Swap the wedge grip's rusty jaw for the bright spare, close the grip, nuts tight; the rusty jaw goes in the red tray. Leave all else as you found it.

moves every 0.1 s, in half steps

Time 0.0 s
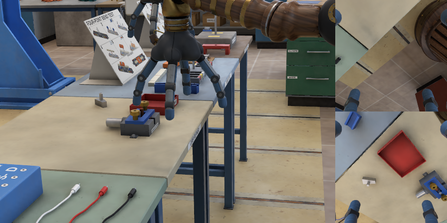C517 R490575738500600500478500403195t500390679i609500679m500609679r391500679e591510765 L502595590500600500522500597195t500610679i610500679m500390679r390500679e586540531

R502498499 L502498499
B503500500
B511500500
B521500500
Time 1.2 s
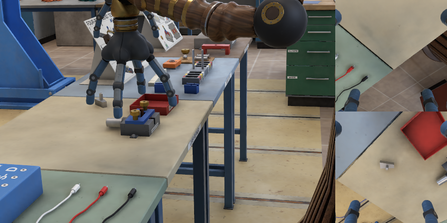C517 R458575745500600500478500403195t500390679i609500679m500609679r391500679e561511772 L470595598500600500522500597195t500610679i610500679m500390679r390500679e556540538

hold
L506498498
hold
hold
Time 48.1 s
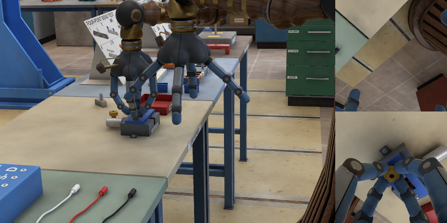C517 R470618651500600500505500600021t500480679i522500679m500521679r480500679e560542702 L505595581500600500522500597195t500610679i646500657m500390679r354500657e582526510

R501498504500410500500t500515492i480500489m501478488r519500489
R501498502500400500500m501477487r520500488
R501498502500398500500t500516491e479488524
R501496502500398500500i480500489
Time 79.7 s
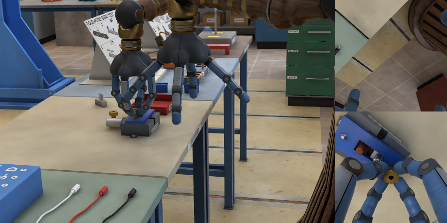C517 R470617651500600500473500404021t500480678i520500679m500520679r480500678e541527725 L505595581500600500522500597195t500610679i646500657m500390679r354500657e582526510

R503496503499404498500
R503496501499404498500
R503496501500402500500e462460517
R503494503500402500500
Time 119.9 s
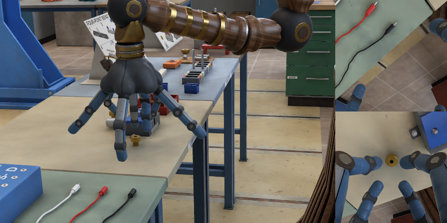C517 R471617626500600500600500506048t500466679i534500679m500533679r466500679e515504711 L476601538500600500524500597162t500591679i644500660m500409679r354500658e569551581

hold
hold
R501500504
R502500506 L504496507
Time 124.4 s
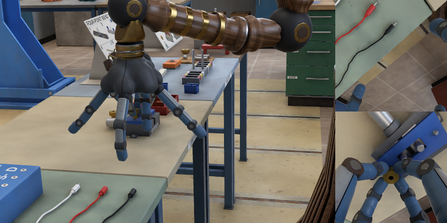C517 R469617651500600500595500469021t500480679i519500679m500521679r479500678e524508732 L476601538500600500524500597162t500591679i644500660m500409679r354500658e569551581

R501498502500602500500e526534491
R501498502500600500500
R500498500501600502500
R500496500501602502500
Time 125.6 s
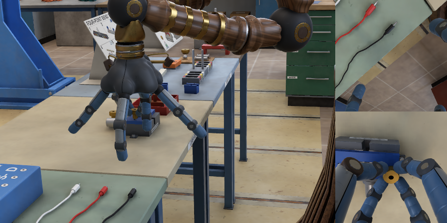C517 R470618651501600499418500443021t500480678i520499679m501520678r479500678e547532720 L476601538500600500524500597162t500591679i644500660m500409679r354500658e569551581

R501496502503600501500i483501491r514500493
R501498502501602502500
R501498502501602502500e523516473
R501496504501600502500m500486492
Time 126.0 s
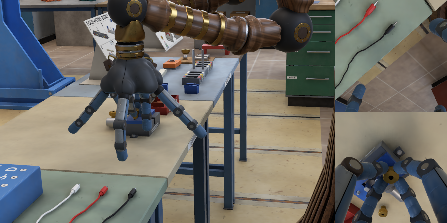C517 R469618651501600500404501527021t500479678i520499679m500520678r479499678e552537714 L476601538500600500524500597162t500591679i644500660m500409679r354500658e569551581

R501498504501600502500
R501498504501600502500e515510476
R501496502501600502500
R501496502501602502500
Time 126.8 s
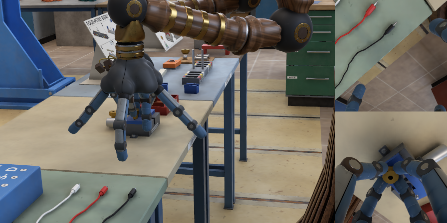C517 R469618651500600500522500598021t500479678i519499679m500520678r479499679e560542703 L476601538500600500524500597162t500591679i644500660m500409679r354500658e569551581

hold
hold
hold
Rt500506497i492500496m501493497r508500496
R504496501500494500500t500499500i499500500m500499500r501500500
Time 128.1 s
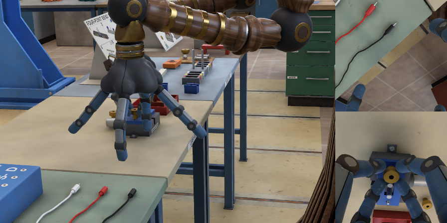C517 R470617651499600500435499576031t500474678i525500678m499525678r474499679e557539709 L476601538500600500524500597162t500591679i644500660m500409679r354500658e569551581

R503498503499400498500m500502501
R503498501500400500500t500499501e472482529
R503498501500400500500
R501498502499400498500
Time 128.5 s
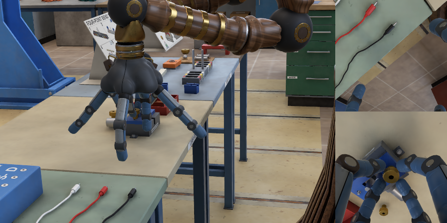C517 R470617651499600500400499509034t500473679i526500679m499527679r474500678e552536715 L476601538500600500524500597162t500591679i644500660m500409679r354500658e569551581

R501498502499400498500e465474529
R503498501500400500500
R503498501500400500500
R503498501499400498500e460466526
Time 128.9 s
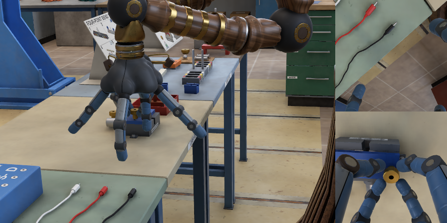C517 R470618651499600501422500437034t500473679i526500679m499527679r473500679e545531721 L476601538500600500524500597162t500591679i644500660m500409679r354500658e569551581

R501496502499400498500
R501496502499400498500
R503498501499400498500e461462522
R503498501497400499500
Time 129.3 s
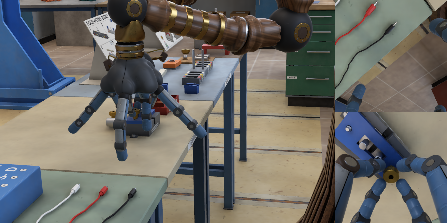C517 R470617651500600501488501401034t500473679i526500679m499527679r473500679e537523727 L476601538500600500524500597162t500591679i644500660m500409679r354500658e569551581

R501498504500400500500
R503498503500400500500
R503496501499400498500e460456512
R503496501499400498500
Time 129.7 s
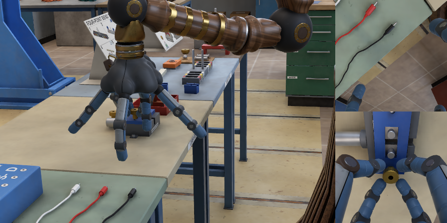C517 R470617651500600501560501420034t500473679i526500679m499527679r473500679e529515730 L476601538500600500524500597162t500591679i644500660m500409679r354500658e569551581

R501498502500400500500
R502498499498400501500
R503496501497400499500e466458501
R503496501499400498500
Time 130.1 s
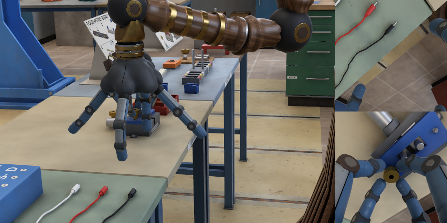C517 R470617651500600500599500485034t500473679i526500679m499527679r473500679e522506732 L476601538500600500524500597162t500591679i644500660m500409679r354500658e569551581

R501498502500400500500
R503500501500406500500
R503498501500442500500
R503496501
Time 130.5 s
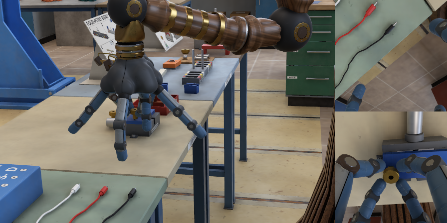C517 R470618651500600501589500546034t500473679i526500679m499527679r473500679e517500731 L476601538500600500524500597162t500591679i644500660m500409679r354500658e569551581

R503496501500498500500
hold
R503500501t500504500i498500500m501497500r502500500
R503500501498502501500t500506500i496500500m501495500r504500500
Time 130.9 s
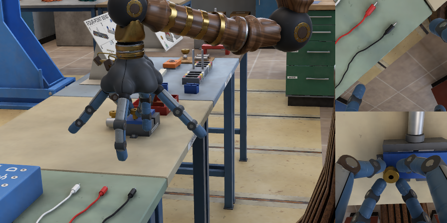C517 R470617651500600501588500547030t500475679i525500679m500525679r474500679e517500731 L476601538500600500524500597162t500591679i644500660m500409679r354500658e569551581

R503498501498504501500t500506500i496500500m500495500r504500500
R503498501500506500500t500506500i495500500m500495500r505500500
R503498501500510500500t500501499i495500500m500494499r505500500
R503498501500526500500t500500499i498500500m500499499r505500500e501506497
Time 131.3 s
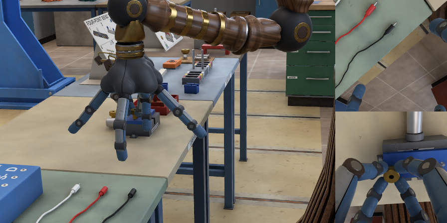C517 R470617651500600500591500541024t500478680i522499680m500522680r478500679e517500731 L476601538500600500524500597162t500591679i644500660m500409679r354500658e569551581

R503500503500546500500t500506498i496500498m499494497r504500498
R503500501500572500500t500511495i490501494m499489494r509500494
R503500501500592500500t500514493i484501491m499483491r515500491
R503498501500600500500m500482490r516499491e528534497
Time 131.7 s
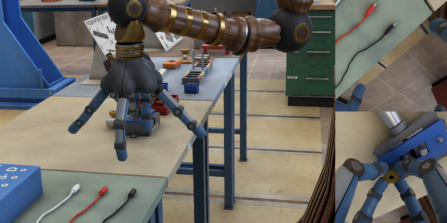C517 R469617651500600500599500484021t500481679i520500678m500521679r479500678e521506732 L476601538500600500524500597162t500591679i644500660m500409679r354500658e569551581

R504498501501602502500
R504498501501602502500
R504498501500604500500m500483491r515500492
R503498501500606500500e532538487
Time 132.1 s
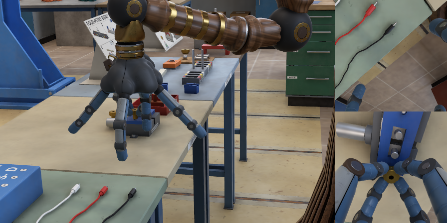C517 R470618651501600500558500418021t500481679i520500678m500521679r480500678e529515730 L476601538500600500524500597162t500591679i644500660m500409679r354500658e569551581

R503498501501606502500
R503498501501606502500
R503498501501606502500e533536480
R502498499501606502500
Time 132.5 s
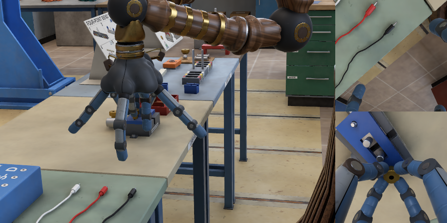C517 R470618651500600501480501402021t500481679i520500678m500521679r480500678e537523727 L476601538500600500524500597162t500591679i644500660m500409679r354500658e569551581

R502498499500606500500
R503496501500606500500e533532474
R503498501501606502500
R502498499501606502500
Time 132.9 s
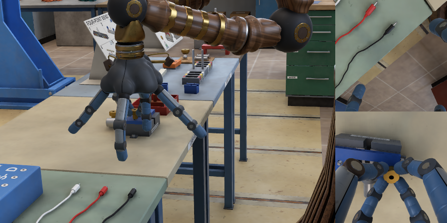C517 R470618651501600500415501447020t500481679i520500678m500521679r480500678e545531721 L476601538500600500524500597162t500591679i644500660m500409679r354500658e569551581

R503496501501606502500e528524469
R503498501501606502500
R501498502501606502500t500512494i485499492m501483491
R501496502501606502500e520516472
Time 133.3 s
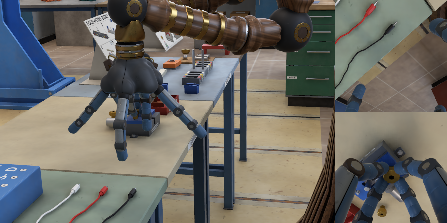C517 R470618651501600500403501525021t500481679i520500678m500521679r480500678e552536714 L476601538500600500524500597162t500591679i644500660m500409679r354500658e569551581

R501496502501604502500
R501498502501604502500
R503498501501602502500
R503496501501600502500e512508479
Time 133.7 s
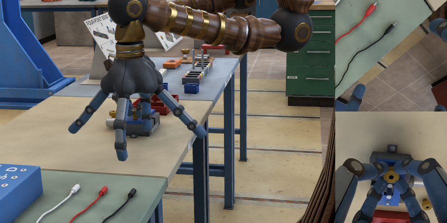C517 R470618651501600500450500586020t500480679i520499678m500521679r480500678e557540708 L476601538500600500524500597162t500591679i644500660m500409679r354500658e569551581

R503498501501600502500
R503498501501600502500
R503496503501602502500
R503496503500578500500
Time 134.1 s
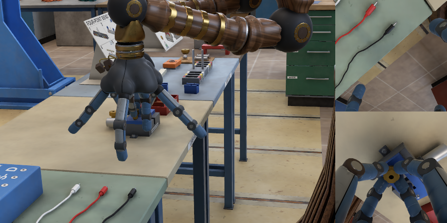C517 R470618651500600500522500597021t500480679i520499678m500521679r480500678e560542703 L476601538500600500524500597162t500591679i644500660m500409679r354500658e569551581

R503498501500536500500
hold
R503496503
hold
Rt500506497i492500496m500492496r508500496
R503496503500498500500t500501500i500501500m500500501r500501500
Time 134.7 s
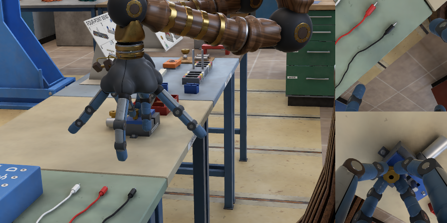C517 R470618651500600500530500595021t500480679i520499678m500521679r480500678e561542702 L476601538500600500524500597162t500591679i644500660m500409679r354500658e569551581

R503496503500490500500t500499500i501500500m500501500r499500500e490494508
R503498501500480500500t500499500i501500500m500501500r499500500e489494510
R503498501500458500500t500498499i502500499m500502499r498500499
R503498501500426500500t500498499i503500499m500503499r497500499
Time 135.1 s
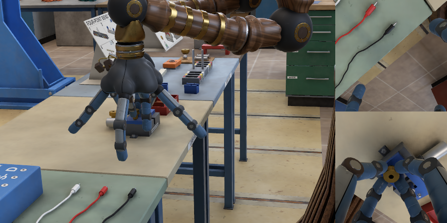C517 R470617651500600500513500599025t500478680i523500679m500522679r478500679e560541704 L476601538500600500524500597162t500591679i644500660m500409679r354500658e569551581

R503498501500404500500t500494499i505500500m500504500r495500500
R503498501500400500500t500496500r497500501e479488524
R503498501500400500500t500498500i502500501
R501498502500400500500
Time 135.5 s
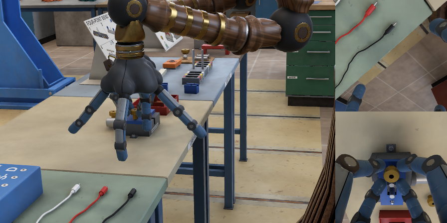C517 R470617651500600500451500587033t500473679i527500678m500526679r474500679e557540708 L476601538500600500524500597162t500591679i644500660m500409679r354500658e569551581

R503498501500400500500e475484525
R503498501499400498500
R501498504499400498500
R503498501499400498500e470480529
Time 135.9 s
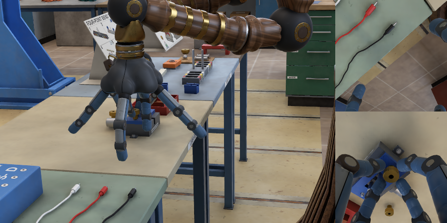C517 R470617651500600500402500519034t500473679i527500679m500526679r474500679e552537714 L476601538500600500524500597162t500591679i644500660m500409679r354500658e569551581

R503498501500400500500
R501498504500400500500
R503498501499400498500e464470529
R503498501499400498500
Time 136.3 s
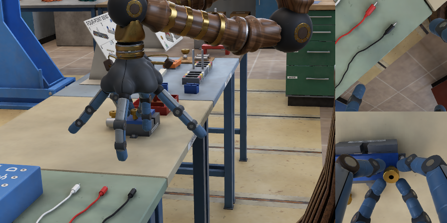C517 R470618651500600501416500445034t500473679i527500679m500526679r474500679e546532721 L476601538500600500524500597162t500591679i644500660m500409679r354500658e569551581

R501498502499400498500
R503498501499400498500e462464524
R503496501497400499500
R501496502498400501500
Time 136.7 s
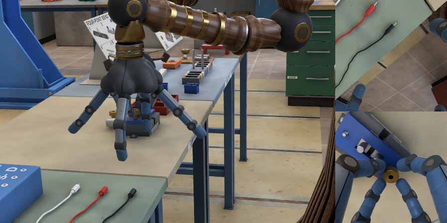C517 R470617651500600500478500402033t500473679i527500679m500526679r474500679e538525726 L476601538500600500524500597162t500591679i644500660m500409679r354500658e569551581

R503498501500400500500e460460518
R503498501499400498500
R503498501499400498500
R503498501500400500500
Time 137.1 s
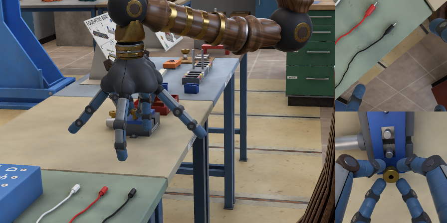C517 R470618651500600500552500415033t500473679i527500679m500526679r474500679e530516730 L476601538500600500524500597162t500591679i644500660m500409679r354500658e569551581

R503496501500398500500
R503496501499398498500e461456505
R503498501499400498500
R501498502500400500500
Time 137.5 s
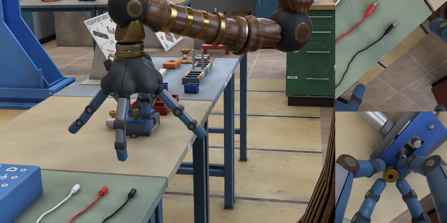C517 R470617651500600501597500476033t500473679i527500679m500526679r474500679e523507731 L476601538500600500524500597162t500591679i644500660m500409679r354500658e569551581

R503498501498400501500
R503498501497400499500e470460498
R503498503499424498500
R501496504500464500500
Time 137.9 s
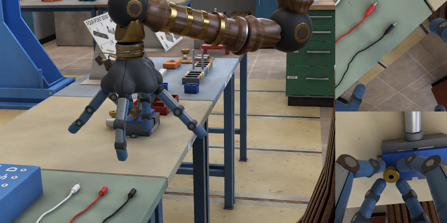C517 R470618651500600500590500544033t500473679i527500679m500526679r474500679e517500731 L476601538500600500524500597162t500591679i644500660m500409679r354500658e569551581

R503498501
hold
hold
R503498501500502500500t500505500i495500500m500495500r505500500
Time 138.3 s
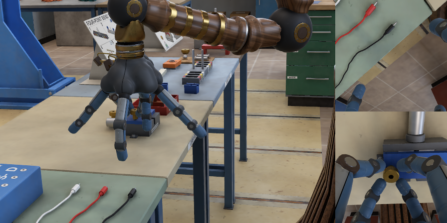C517 R470617651500600500588500548033t500473679i527500679m500526679r474500679e517499731 L476601538500600500524500597162t500591679i644500660m500409679r354500658e569551581

R503498501500504500500
R503498501500506500500t500506500i494500500m500494500r506500500
R503498501500510500500t500505500i494500500m500494500r506500500
R503498501500526500500t500501500i494500500m500499500r501500500
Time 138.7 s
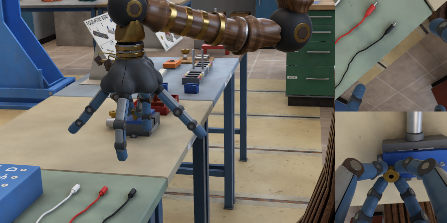C517 R470617651500600500591500541023t500479680i522500680m500522680r479500680e517500731 L476601538500600500524500597162t500591679i644500660m500409679r354500658e569551581

R503500501500548500500t500504497i494500496m500493496r507500496
R503500501500572500500t500509494i488501492m499487492r513500492
R503500501501592502500t500512493i483501490m499482490r518500490
R503498501501600502500r516500491e527534499
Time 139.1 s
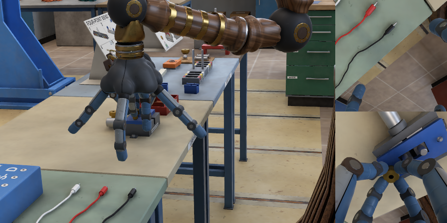C517 R470618651500600500599500483021t500480678i520500679m500520679r480500679e522506731 L476601538500600500524500597162t500591679i644500660m500409679r354500658e569551581

R503498501501602502500i484500491m500484491
R503498501500602500500
R503496501500604500500
R503498501501606502500e532536489
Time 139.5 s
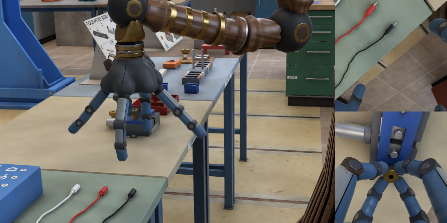C517 R470618651501600500557500418021t500480678i520500679m500520679r480500679e529515730 L476601538500600500524500597162t500591679i644500660m500409679r354500658e569551581

R503498501501606502500
R503496501501606502500
R503496501500606500500
R503498501500606500500e532534476
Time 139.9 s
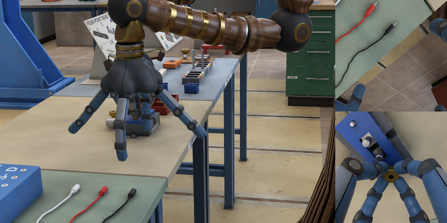C517 R470618651500600500490500400021t500480678i520500679m500520679r480500679e537524727 L476601538500600500524500597162t500591679i644500660m500409679r354500658e569551581

R503496501501606502500
R503496501501606502500
R503496501500606500500e530528471
R503496501500606500500
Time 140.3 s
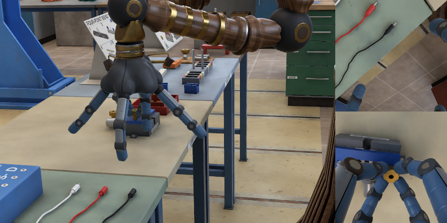C517 R470618651501600500415500447021t500480678i520500679m500520679r480500679e545531721 L476601538500600500524500597162t500591679i644500660m500409679r354500658e569551581

R503496501501604502500
R503496501501604502500e526522470
R503496501501606502500
R503496501500606500500
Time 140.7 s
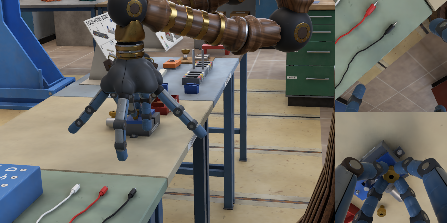C517 R470618651500600500403500525021t500480678i520500679m500520679r480500679e552537714 L476601538500600500524500597162t500591679i644500660m500409679r354500658e569551581

R503496501500606500500e516512473
R503496501501604502500
R503496501501602502500
R503496501500600500500
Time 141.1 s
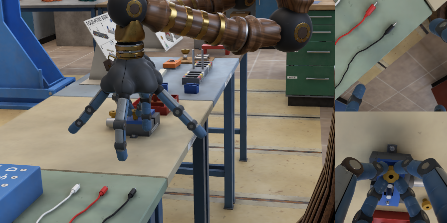C517 R470618651500600500442501581021t500480678i520500679m500520679r480500679e557540708 L476601538500600500524500597162t500591679i644500660m500409679r354500658e569551581

R503496501500600500500e508506480
R503496501501602502500
R503496501501602502500
R503496501501578502500
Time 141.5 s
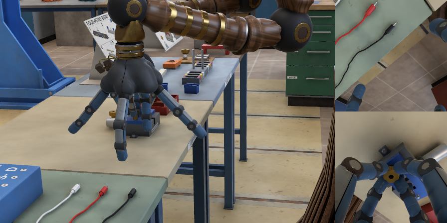C517 R470618651500600500523500597021t500480678i520500678m500520679r480500679e560542703 L476601538500600500524500597162t500591679i644500660m500409679r354500658e569551581

R503496501500536500500
R503496501500508500500
hold
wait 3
R503494501
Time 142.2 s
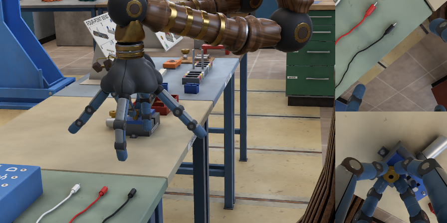C517 R470618651500600500531500595021t500480678i520500679m500520679r480500679e561542702 L476601538500600500524500597162t500591679i644500660m500409679r354500658e569551581

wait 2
R503494501500498500500t500505497i492500496m500492496r508500496
R503494501500494500500t500499500i499500500m500499500r501500500
R503494501500486500500i501500500m500501500r499500500
R503494501500472500500t500499500i501500500m500501500r499500500e491494511
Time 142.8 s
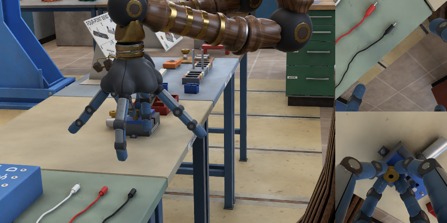C517 R470617651500600500526500597024t500478679i522500679m500521679r478499679e560542703 L476601538500600500524500597162t500591679i644500660m500409679r354500658e569551581

R503496501500442500500t500498499i502500499m500502499r498500499
R503498501500414500500t500497499i502500499m500502499r497500499
R503498501500402500500t500497500i504500500m500504500r496500500e482492523
R503498501500400500500i503500500m500503500
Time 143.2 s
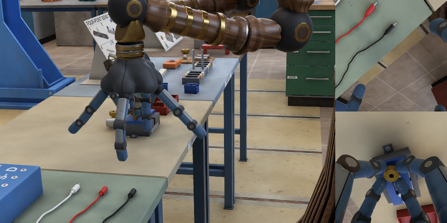C517 R470617651500600500468500595029t500475678i524500679m500524679r476499678e558541706 L476601538500600500524500597162t500591679i644500660m500409679r354500658e569551581

R503500503500400500500
R503498501497400499500r499501500e477484525
R503498501499400498500t500499500m500501500
R501498504500400500500
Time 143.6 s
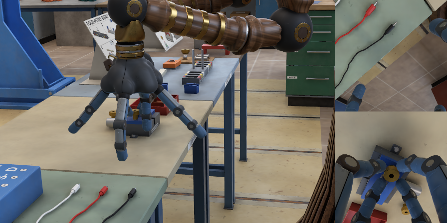C517 R470617651500600500411500546032t500474678i526500679m500526679r474500679e554538712 L476601538500600500524500597162t500591679i644500660m500409679r354500658e569551581

R503500501500398500500e472480529
R501496502500400500500
R503498501499400498500
R503498501499400498500e464472529
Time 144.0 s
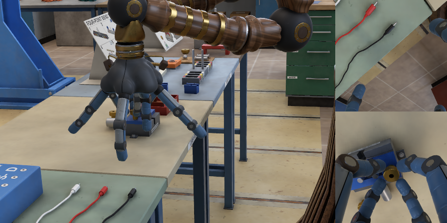C517 R470617651500600501404500471033t500474678i526500679m500527679r474500679e549534718 L476601538500600500524500597162t500591679i644500660m500409679r354500658e569551581

R501498502499400498500
R503496503499400498500
R503498501499400498500e463466527
R503498501500400500500
